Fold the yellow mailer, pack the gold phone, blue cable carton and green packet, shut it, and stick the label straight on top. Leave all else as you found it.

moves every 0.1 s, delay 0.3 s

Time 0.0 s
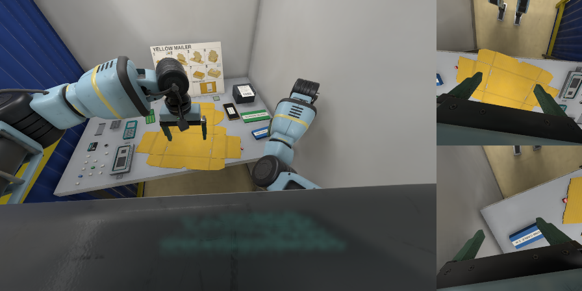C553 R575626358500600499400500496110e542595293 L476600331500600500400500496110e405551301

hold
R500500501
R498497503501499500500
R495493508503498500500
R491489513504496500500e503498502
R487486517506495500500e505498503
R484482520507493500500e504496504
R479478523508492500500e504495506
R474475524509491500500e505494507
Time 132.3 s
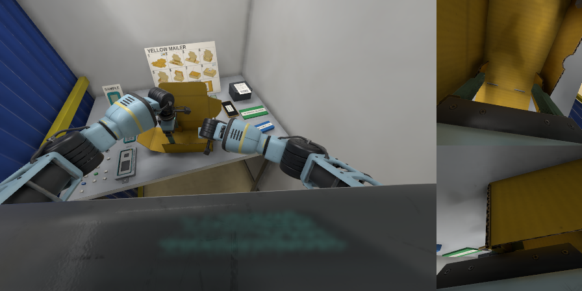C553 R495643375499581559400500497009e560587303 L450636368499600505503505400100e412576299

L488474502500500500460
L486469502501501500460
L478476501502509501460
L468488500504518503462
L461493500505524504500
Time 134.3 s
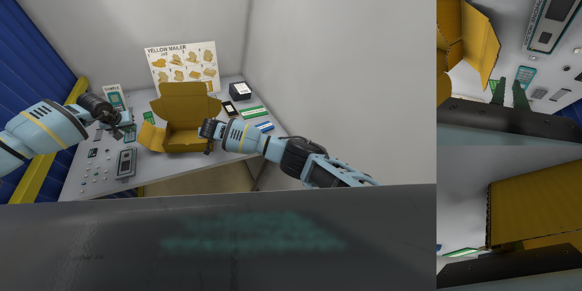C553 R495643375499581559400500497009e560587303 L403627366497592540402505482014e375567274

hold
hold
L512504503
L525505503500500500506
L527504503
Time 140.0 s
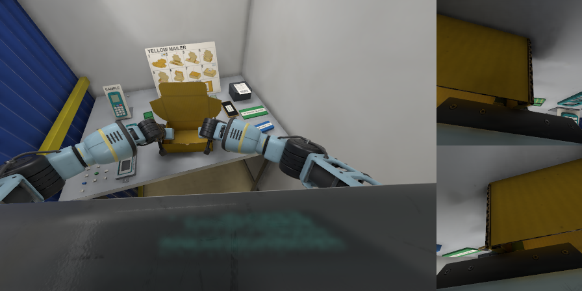C553 R495643376499581559400500497009e560587304 L439644374498582558400500497010e392581286

hold
hold
hold
R498511501500500500524 L501511503503500500524
R498506502500500500526 L501499503503500500526
R499493502499500501500e503494504 L501486502502500500500
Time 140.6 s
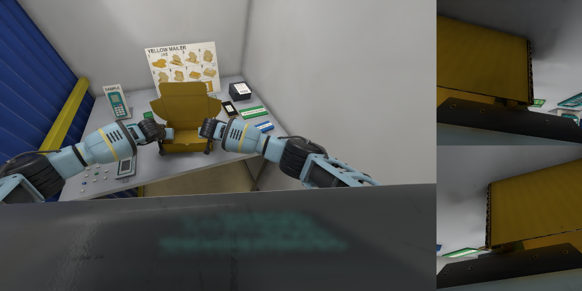C553 R495643376499581559400500497009e560587304 L439644373498583556400500497010e392580286

R499478501498500500500e503486506 L501472502500500500500
R500459498496500499500e503479508 L500457498497500500500
R503453493492500499500e505477509 L498452492493499500500
R514461492490501500500e513480508 L487461483489499500500
R527474492488501500500 L474474474487500500500
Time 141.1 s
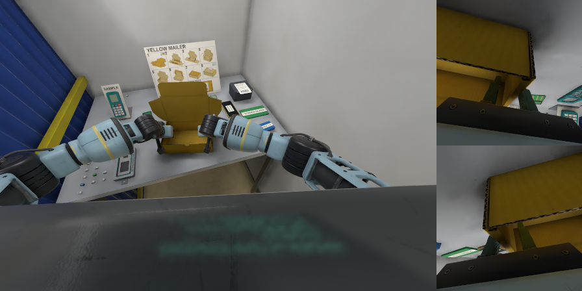C553 R495638374498583556400500497035e562584304 L440637371498583555400500497036e390577284

R538484492486500499500 L465482467485500499500
R543489491484500499500 L460484463483500499500
R547495490483500499500 L456488462483500499500
R548501490482500499500 L456494464484500499500
R549506489482500499500 L462498470487500499500
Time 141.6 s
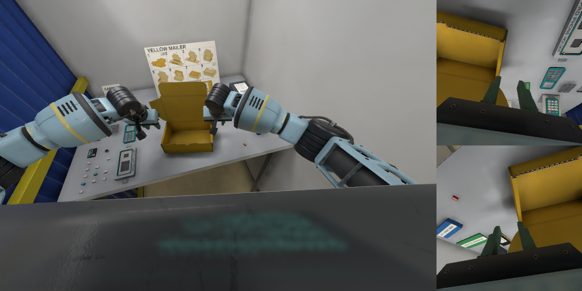C553 R505618371498591541400500497035e571575308 L430616361498592539400499496036e381565281

R546508490483500499500 L471500478490500499500
R539508492485500499500e518496497 L483503487
R529507494489500500500e512496498
R516504497494500500500
hold
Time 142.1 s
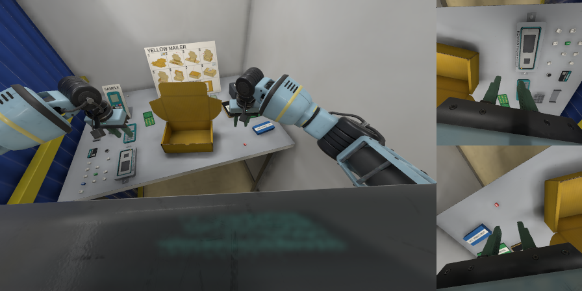C553 R531617366500599511400500497035e586573307 L409611345500599516400500497036e370558270

hold
hold
R500503499
hold
L501502499
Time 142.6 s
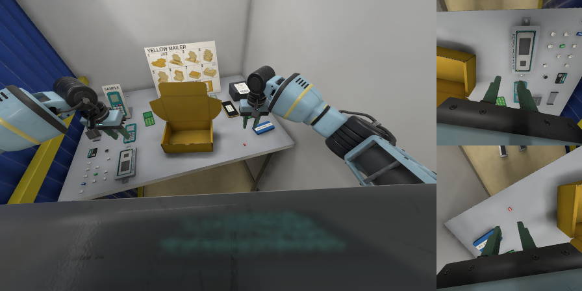C553 R538618364499600501400499497035e589572306 L407612344500599514400500497036e369558269

L501502498
hold
hold
hold
R500501500 Le502507500
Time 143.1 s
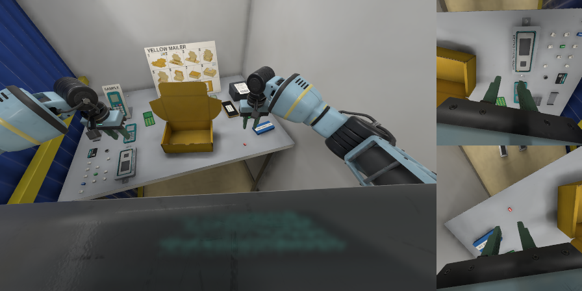C553 R538618364500600501400500497035e589572306 L408612344500599514400500497036e369558269

Le503514500
Le504517500
Le504517500
Le505517500
L501501500e506518501
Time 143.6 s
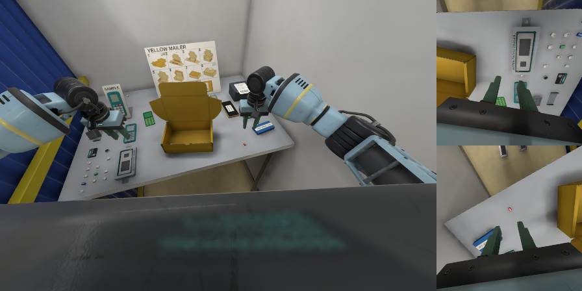C553 R538618364500600501400500497035e589572306 L408612344500599514400500497036e370561269

Le506517501
Le507517500
L500501500
hold
hold
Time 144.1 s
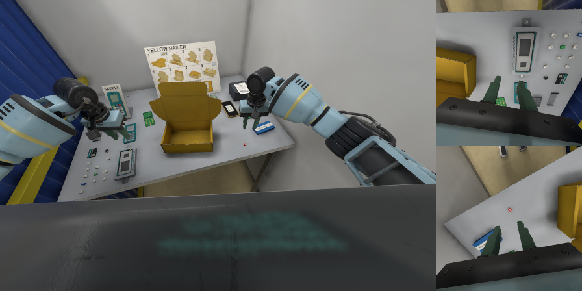C553 R538618364500600501400500497035e589572306 L408612343500599514400500497036e372570268

hold
hold
R496500513505499496522
R491499527510498492540
R486498536513496489540
R486497539515496487533
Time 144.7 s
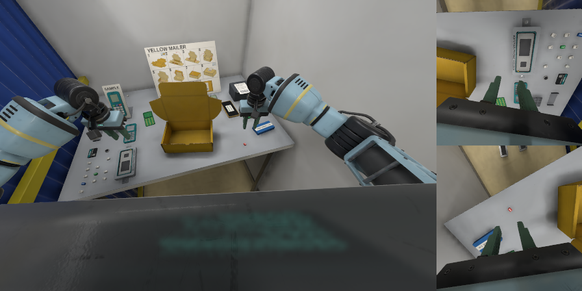C553 R538618364500600501400500497035e589572306 L408612344500599514400500497036e374573268

R488496535513496489500
R492497526510497491500
R496499515506498495500
hold
R500500501501500500500
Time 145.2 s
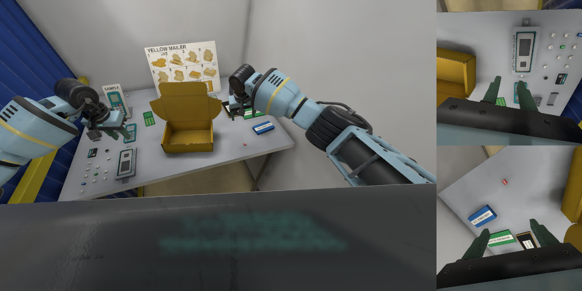C553 R533617382518596522402520493085e573567311 L408612344500599514400500497036e374573268

hold
hold
R501501499 L501501500
R503501499500501500500 L503501501 B501501502
R506501498 L505500502499501500500 B501501504
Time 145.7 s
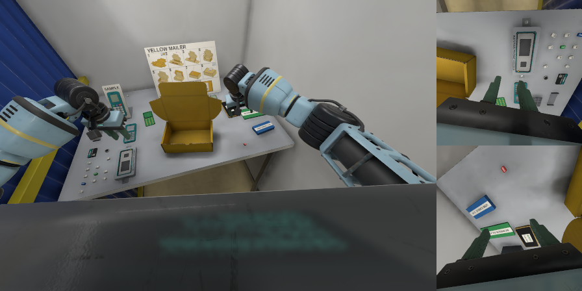C553 R531617385522594528403525493085e570566312 L408612344500599514400500497036e373573268

R507500498500501500500 L505500503 B501502505
R509500498 L507500503500502500500 B501502507
R511500497500502500500 L509500503 B501502508
R513500495 L511500504500502500500 B502503509
R517501495500502500500 L513500505500502500500 B502504511
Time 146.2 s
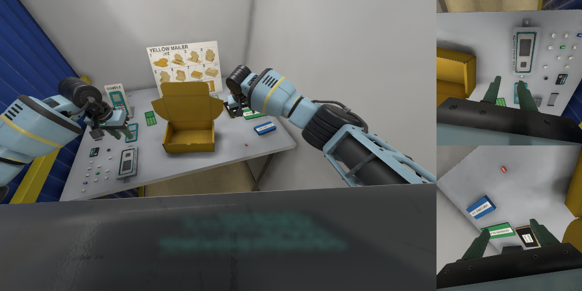C553 R534617384522593528403525494085e572566311 L410612345500599513400500498036e375573270

R517501495499503500500 L514501506500502500500 B503504512
R518501494499503500500e518499497 L515501505500503500500 B503504513
R520500493500503500500 L517500506500503500500 B503505514
R523500492500503500500 L519500506500503500500 B503505516
R524500491500503500500 L520500506500503500500 B503505517
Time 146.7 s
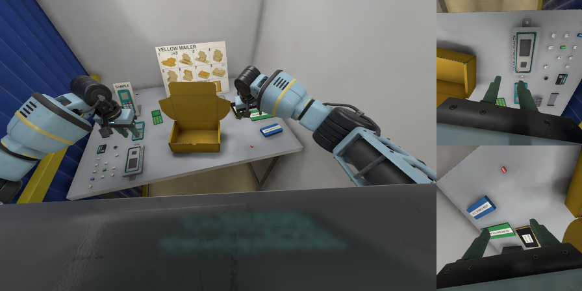C553 R542617382523594526403525498085e580568309 L417612347500599514400500502036e379574274

R524500491500504500500 L521500507500504500500 B503506518
R525501490500504500500 L523500507500504500500e515505512 B504506519
R527501489499504500500 L523500507500504500500 B504506520
R529501488499504500500 L524501506500504500500 B504507520
R529500487500504500500 L526500506500504500500 B504507521
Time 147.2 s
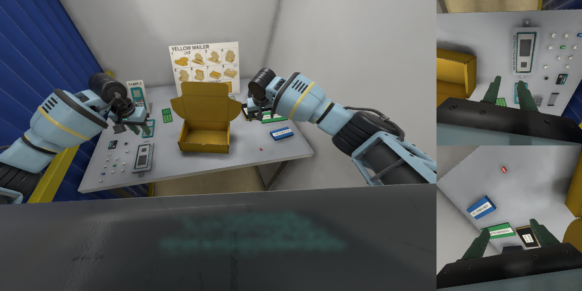C553 R555617377525593526403525505085e593568306 L428612350501599514400500509036e385575281

R529500486500505500500 L526500506500504500500 B504507522
R529500485500505500500 L527500506500505500500 B504508523
R531500484500505500500 L529500505500505500500 B505508523
R531500484500505500500e526496484 L528500505500505500500 B505508523
R531501483499505500500 L529500505500505500500 B505508524
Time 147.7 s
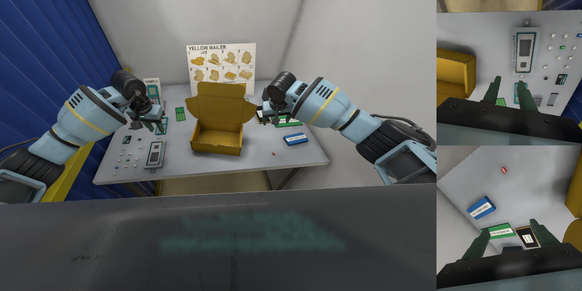C553 R571617370527593523404525512085e606569299 L442612354502599513401500516036e394577288

R531500482499505500500 L530500504500505500500 B505508524
R531500481500505500500 L530500503501505500500 B505508525
R530501481500505500500 L530500503501505500500e521503509 B504508525
R530501480500505500500 L529500502500505499500 B504508524
R529500479500505500500 L529500501500504499500 B505507524
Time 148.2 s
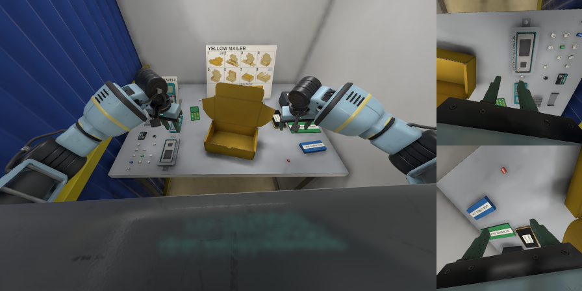C553 R588617360529593521405525521085e620568289 L458612356503599513403500526036e404576294

R529500479500505500500 L530500502500504500500 B505507524
R528500480499504500500 L530501501500505500500 B505508524
R528500479499504500500 L529500500500505500500 B505508523
R526499478500505500500 L527499499500505500500 B504508523
R525501478500505500500 L527500499500505500500 B504507522
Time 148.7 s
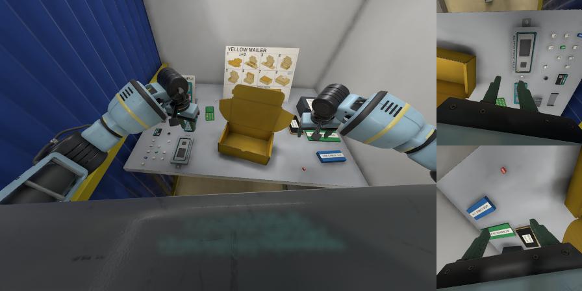C553 R604617349531593518408525530085e632566276 L474612357505599513406500534036e416576299

R524501479500504500500 L527500498500504500500 B504507522
R524500480500504501500 L526500499500504500500e521500503 B504507521
R522500480500504501500 L525500499500504500500e521501502 B504507520
R520500480499504500500 L523500497500504500500 B504506519
R519500481499504500500 L522500497500504500500 B504506519
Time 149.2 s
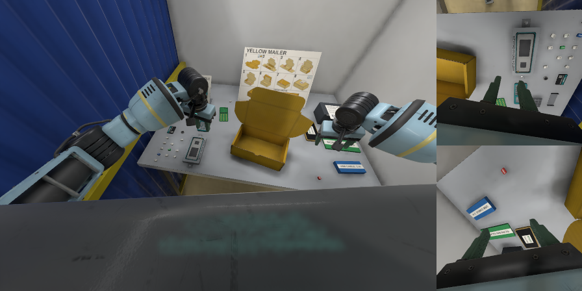C553 R618617337532593515411525537085e640561263 L489612356506599512410500543036e427575302

R518500482500504500500 L522500498500503500500 B504506518
R517500482500504500500 L520500498500503500500 B503505517
R516500483500503500500 L518500497500503500500 B503505515
R515500484500503500500 L518500496501503500500 B503505514
R513500486 L516500497501503500500 B502504513
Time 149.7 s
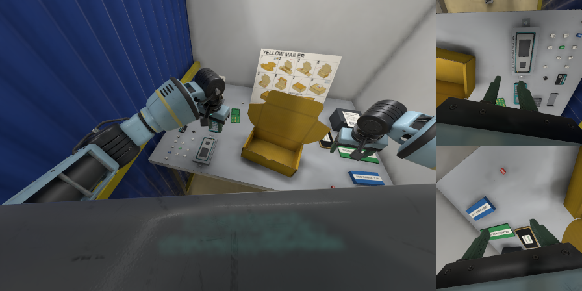C553 R629617326533594513414525544085e646555252 L502612355507599512413500549036e437574303

R510500488500502500500 L513500498500502500500 B502503512
R510500489500502500500 L512499498500502500500 B502503510
R509500490500502500500 L511500498500502500500 B502503508
R507500491 L509501498 B502503507
R505500493500501500500 L507500498500501500500 B501502506
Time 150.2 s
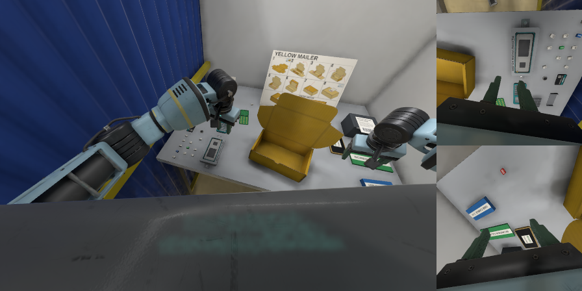C553 R636617319534593511416525548085e648549244 L510612353507599512415500553036e444573304

R504500495500501500500 L505499499 B501501505
R503500496 L504500499500501500500 B501501503
R502501498 B500501502
hold
hold
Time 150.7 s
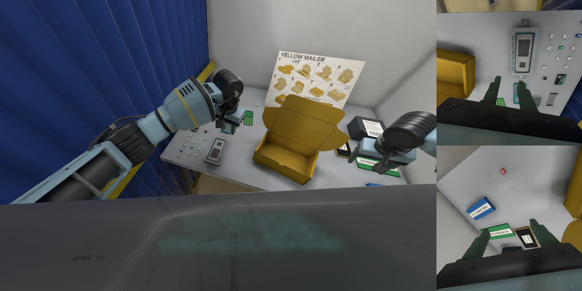C553 R639617315534593511417525550085e648546240 L514612352507599512416500555036e447572304

hold
hold
hold
L500500500
hold
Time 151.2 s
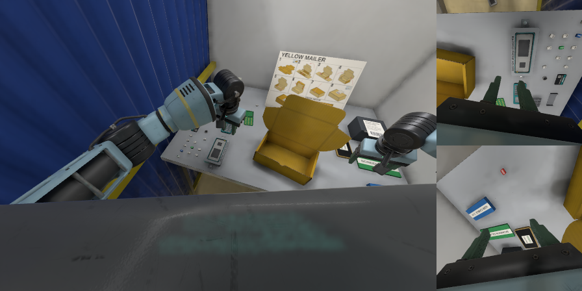C553 R639617314534593511417525550085e648545240 L515612352507599512417500555036e447572304

hold
R511503506503497503500 L500500500
R522506513507494507500
R526509524507493508500
R524510536506492508500
R520512544505492507500
R516512547503493506500
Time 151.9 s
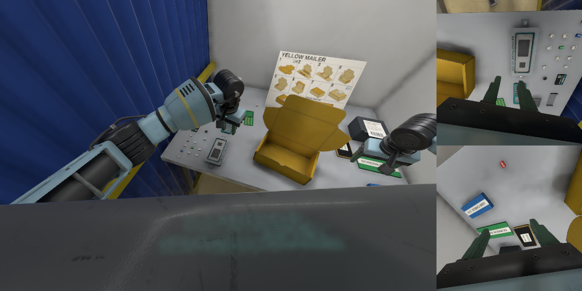C553 R644618317529594516414518547085e649543237 L515612352507599512417500555036e447572304

R512512548502493505500
R510512546501494504500
R508511538500495503500
R505509529500496502500
R502505516
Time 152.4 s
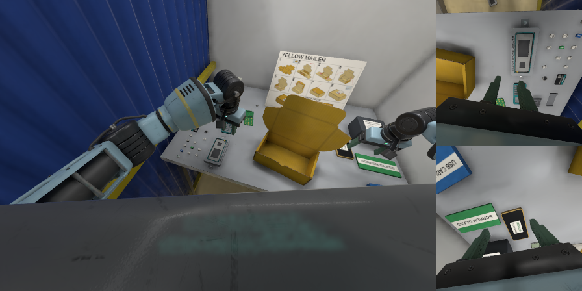C553 R654625340513596526406503535085e646554251 L515612352507599512417500555036e447572304

hold
hold
R500500499500500500500
R500500500
hold
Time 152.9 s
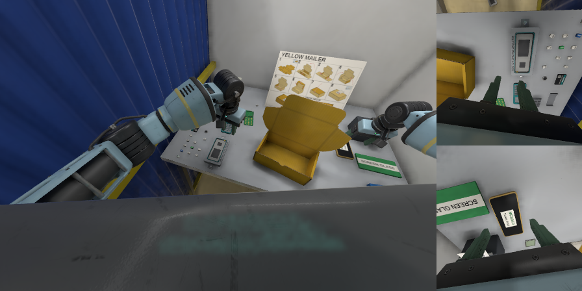C553 R657629352508596526405500530085e640562263 L515612352507599512417500555036e447572304

hold
hold
R500499500
R500497500
R500496500
hold
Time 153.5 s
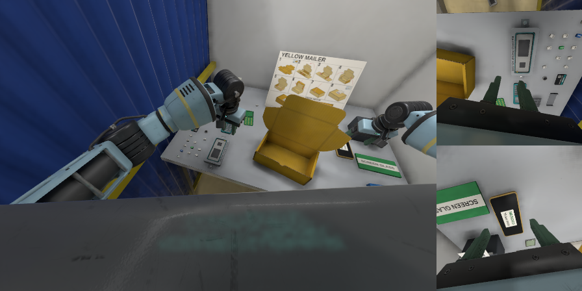C553 R657629352508596526405500530085e640562263 L515612352507599512417500555036e447572304

hold
hold
R500519504
R500536507500499500500
R500538505
R501528502e494509507
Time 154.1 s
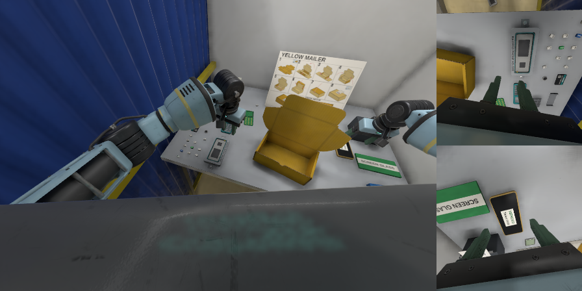C553 R657628352508596526405500530085e640562263 L515612352507599512417500555036e447572304

R500519499e496505504
R500512499
R500507500
R499507500
hold
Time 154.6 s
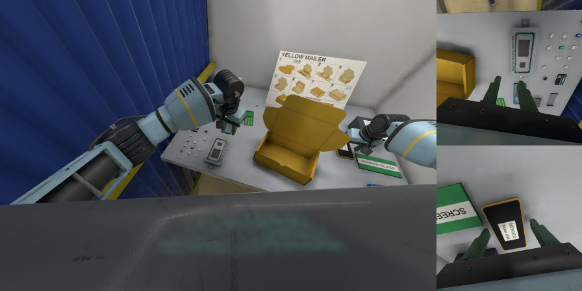C553 R657644354508596526404500529085e636568268 L515612352507599512417500555036e447572304

hold
R500501500
hold
R500501500500500500460
R501501500500500500460
R502501499500500500460
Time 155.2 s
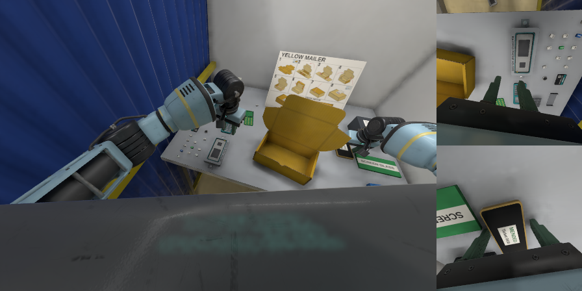C553 R657646354508596526404500529085e635569269 L515612352507599512417500555036e447572304

R503501499500500500490
R502501499500500500490
R501501500500500500490
hold
hold
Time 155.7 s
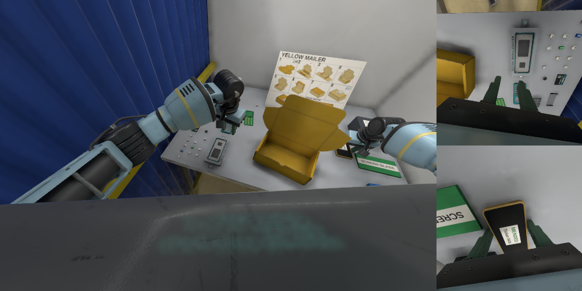C553 R658646354508596526404500529072e636569269 L515612352507599512417500555036e447572304

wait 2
R501490500
R501479500
R500467501
R498466496500499500500
R492477481500496501500
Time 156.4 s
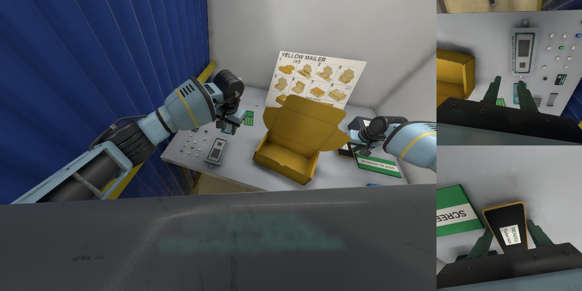C553 R658643354508596526404500529072e636569268 L515612352507599512417500555036e447572304

R485492464499492502500
R480499453499490503500
R478498449499488504500
R476497448498487504500
R475496449498486504500
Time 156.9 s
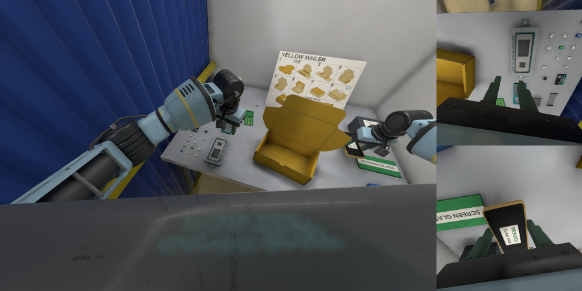C553 R653632344505596526402499521072e643560257 L515612352507599512417500555036e447572304

R474495451499485504500
R473493452500484504500
R471491456500482503500e499472472
R468489461501479503500
R464487471502477503500
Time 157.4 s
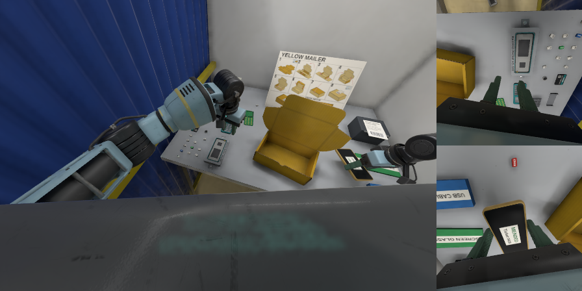C553 R640630317493597524400494495072e648543237 L515612352507599512417500555036e447572304

R461487482502476502500
R458488499502477501500
R457489513503477500500
R458492525503479499500
R460494533503482499500
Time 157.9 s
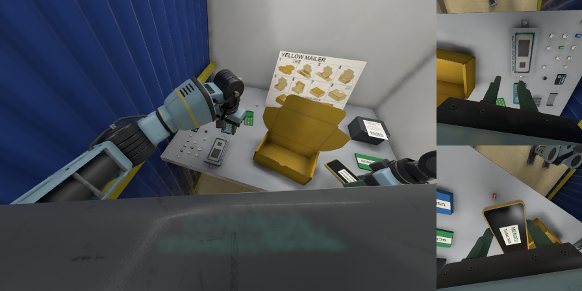C553 R621624301480596521411491455072e647531226 L515612352507599512417500555036e447572304

R461497537502485499500
R462500539502487498500
R463502540502488497500
R465502540502489497500
R471502534502492498500e483526539
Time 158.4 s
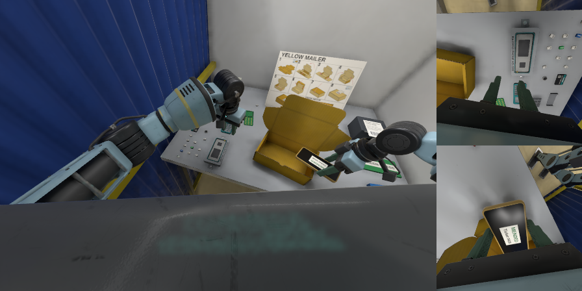C553 R598621317475596517432495427072e648546240 L515612352507599512417500555036e447572304

R478503525502495499500e486515529
R488501513501497499500
R497500503
hold
hold
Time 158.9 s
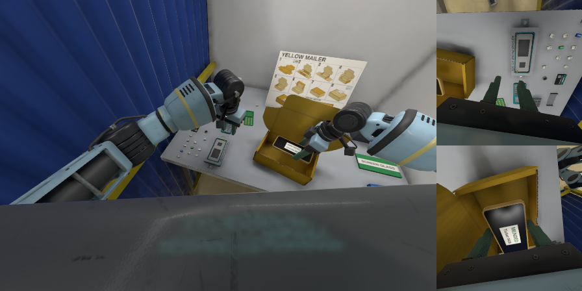C553 R583622334477596515444500417072e640563262 L515612352507599512417500555036e447572303

hold
hold
R498521502
R497542503
R498549501
R500542501
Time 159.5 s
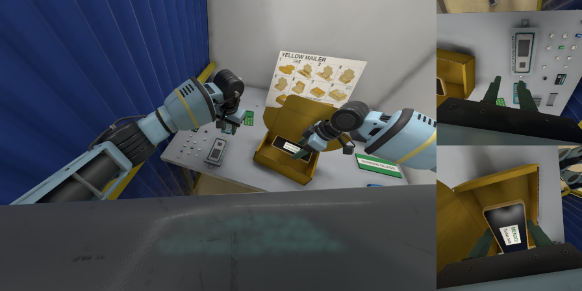C553 R583622335477596515444500417072e640564263 L515612352507599512417500555036e447572304

R500529499
R500515499501500500511
R500505500
hold
hold
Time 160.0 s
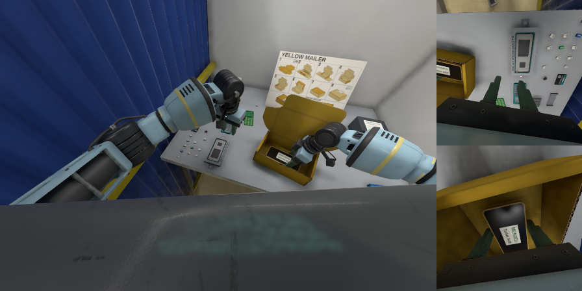C553 R582644335477596515444500417072e636572265 L515612352507599512417500555036e447572303

hold
hold
R500476500
R500452500
R500447501
R502459497
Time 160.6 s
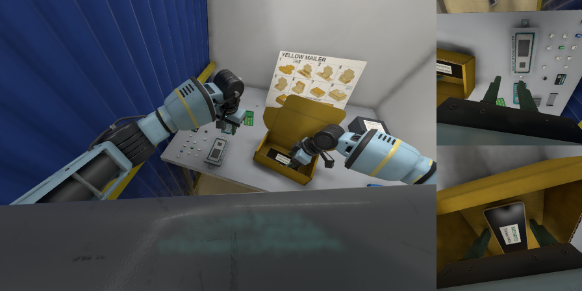C553 R582645336477596516444500417083e636573265 L515612352507599512417500555036e447572304

R513473483499498498500
R526486468499496496497
R538493461499495496500
R545495461499494495500
R549498466498493495500
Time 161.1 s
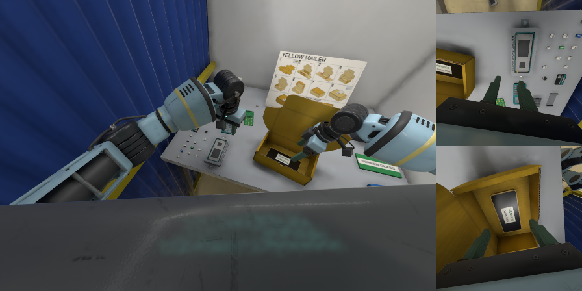C553 R585623332478596515445501417083e641563261 L515612352507599512417500555036e447572303

R552500472498493495500
R555503478498493495500
R558505481498493495496
R558506484498493495500
R558507486497493495500e500492487
